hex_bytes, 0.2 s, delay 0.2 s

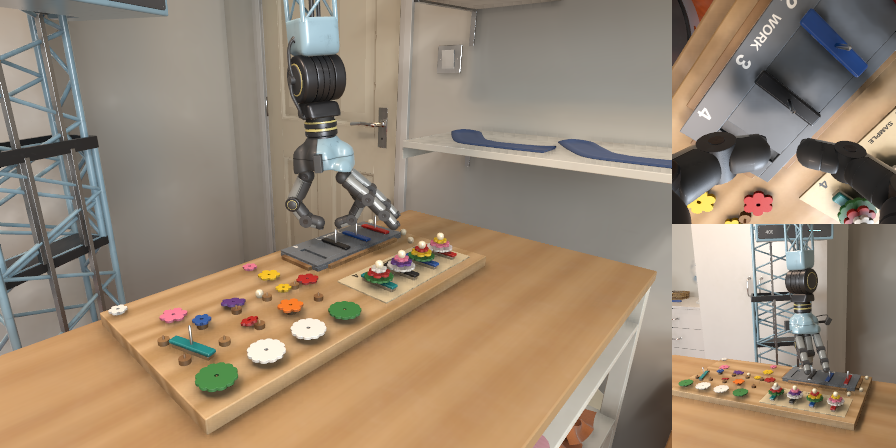R -13 289 829, 8 100 -1, 99 -8 -14, 18, tips 0 -22 158, 30 124 157, 0 19 160, -30 124 157. Camera 373, 0 32 95, 100 1 0

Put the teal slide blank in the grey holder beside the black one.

5E17837D58227F39CAE1A800800800800800800800800800800800800
